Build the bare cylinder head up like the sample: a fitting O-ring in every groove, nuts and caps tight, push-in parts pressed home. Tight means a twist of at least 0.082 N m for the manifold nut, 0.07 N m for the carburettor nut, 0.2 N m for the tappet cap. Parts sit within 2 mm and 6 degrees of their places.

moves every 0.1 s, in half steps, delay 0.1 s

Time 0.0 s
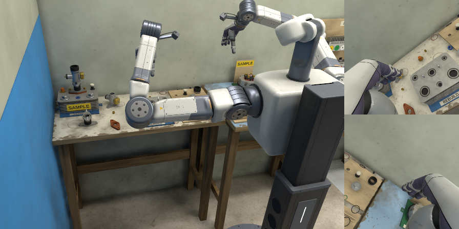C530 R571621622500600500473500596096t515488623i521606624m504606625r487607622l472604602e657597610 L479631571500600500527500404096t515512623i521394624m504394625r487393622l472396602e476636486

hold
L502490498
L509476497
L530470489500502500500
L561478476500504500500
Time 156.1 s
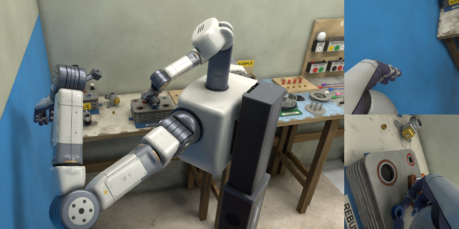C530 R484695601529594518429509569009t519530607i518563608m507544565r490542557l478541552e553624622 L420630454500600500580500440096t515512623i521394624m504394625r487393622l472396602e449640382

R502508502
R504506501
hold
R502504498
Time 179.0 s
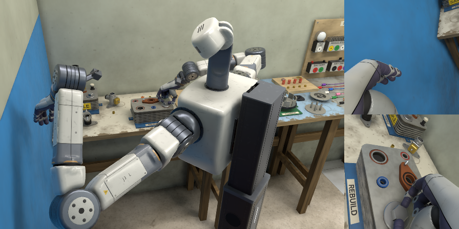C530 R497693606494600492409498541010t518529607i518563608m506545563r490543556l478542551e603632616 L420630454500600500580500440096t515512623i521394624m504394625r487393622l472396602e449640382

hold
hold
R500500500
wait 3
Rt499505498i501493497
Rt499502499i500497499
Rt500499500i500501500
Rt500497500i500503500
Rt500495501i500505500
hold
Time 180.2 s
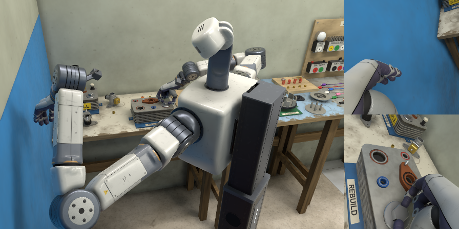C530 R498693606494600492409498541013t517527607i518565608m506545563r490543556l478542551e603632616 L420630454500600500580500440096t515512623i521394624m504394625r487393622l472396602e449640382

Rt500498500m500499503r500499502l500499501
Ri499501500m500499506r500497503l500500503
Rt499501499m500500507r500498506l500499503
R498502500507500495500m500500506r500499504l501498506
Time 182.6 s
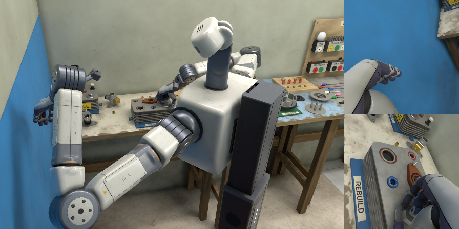C530 R498694603500600500409500541017t517524606i517570608m506544574r490540566l479539560e600632618 L419631454500600500580500440096t515512623i521394624m504394625r487393622l472396602e449641382

R481502541t499500500
R458500497
R459500456
R487502445
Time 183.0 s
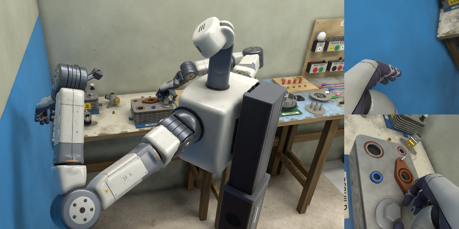C530 R497694610500600500409500541017t516524606i517568607m506544574r490540566l479539560e599632618 L420630455500600500580500440096t515512623i521394624m504394625r487393622l472396602e449641382

R516502452t508502500
R535502500t506503499
R539500543t501501500
R514500557
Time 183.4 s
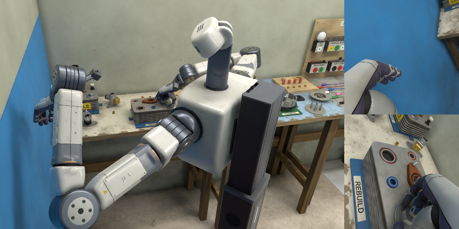C530 R498694603500600500409500541017t517525606i517570608m506544574r490540566l479539560e600632618 L419631454500600500580500440096t515512623i521394624m504394625r487393622l472396602e449641382

R481502541
R458500497t499499500e452492520 Le500500498
R457500456
R487500445
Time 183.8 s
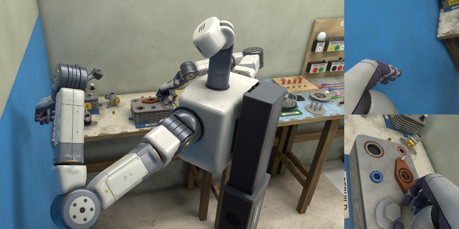C530 R497694610500600500409500541017t516524606i517568607m506544574r490540566l479539560e599632618 L420630455500600500580500440096t515512623i521394624m504394625r487393622l472396602e449641382

R516502452t508502499
R535502500t506502499
R539500543t502501500
R513500557t500501500
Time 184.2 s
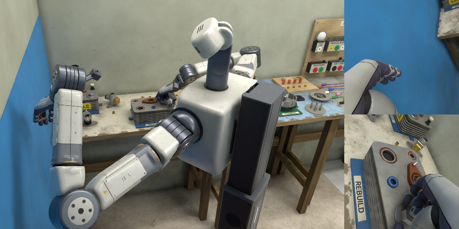C530 R498694603500600500409500541017t517524606i517570608m506544574r490540566l479539560e600632618 L419631454500600500580500440096t515512623i521394624m504394625r487393622l472396602e449640382

R480502543t499500500
R458502499
R459500454
R487502445
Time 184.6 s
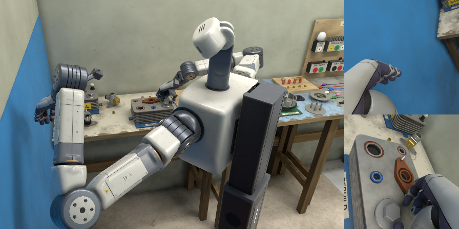C530 R497694610500600500409500541017t516524606i517568607m506544574r490540566l479539560e599632618 L420630455500600500580500440096t515512623i521394624m504394625r487393622l472396602e449640382

R516502452
R536502500t505503499
R541500544t501501500
R513500557
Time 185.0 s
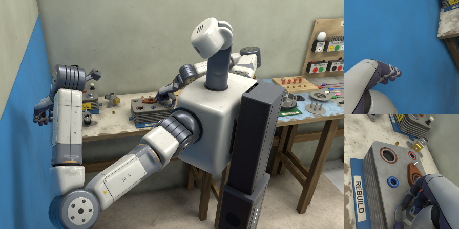C530 R498694603500600500409500541017t517524606i517570608m506544574r490540566l479539560e600633617 L419631454500600500580500440096t515512623i521394624m504394625r487393622l472396602e449640382

R480502543
R458500497e452494522
R457500456e445494523
R485502445e472496511
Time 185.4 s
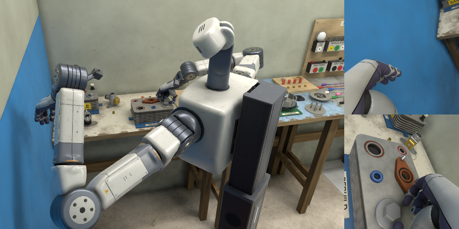C530 R497694610500600500409500541016t517524607i517568607m506544574r490540566l479539560e599632618 L420630455500600500580500440096t515512623i521394624m504394625r487393622l472396602e449640382

R516502452
R535502500t505502499
R539500543t501500499
R513500557
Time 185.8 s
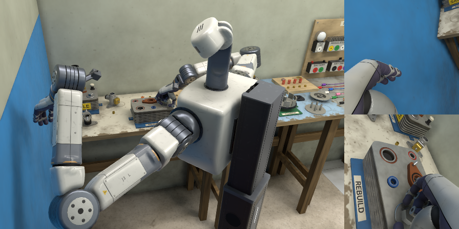C530 R498694603500600500409500541017t517525607i517570607m506544574r490540566l479539560e600632618 L419631454500600500580500440096t515512623i521394624m504394625r487393622l472396602e449641382

R480502543t499500500
R458502497
R459502454
R487502445
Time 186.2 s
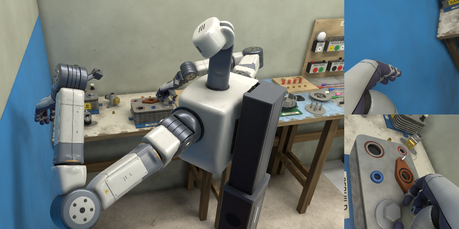C530 R497694610500600500409500541017t516524606i517568607m506544574r490540566l479539560e599632618 L420630455500600500580500440096t515512623i521394624m504394625r487393622l472396602e449641382

R516502454t508502500
R536502500t505503499
R539500543t501501500
R513500555
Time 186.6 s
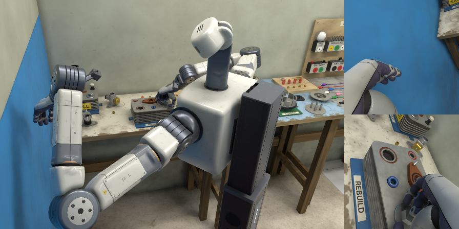C530 R498695603500600500409500541017t517524606i517570608m506544574r490540566l479539560e600633617 L419631454500600500580500440096t515512623i521394624m504394625r487393622l472396602e449641382

R481502541
R458502497e454494520
R459500456e445494523
R487500445e474498510
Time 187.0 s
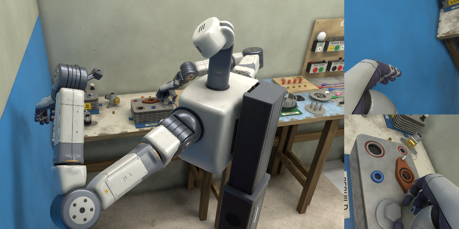C530 R496695609500600500409500541018t513523607i517569607m506544574r490540566l479539560e597632618 L420630455500600500580500440096t515512623i521394624m504394625r487393622l472396602e448641382

R516502454e509502497
R535502500t504502499
R539500543t501500499
R513500557
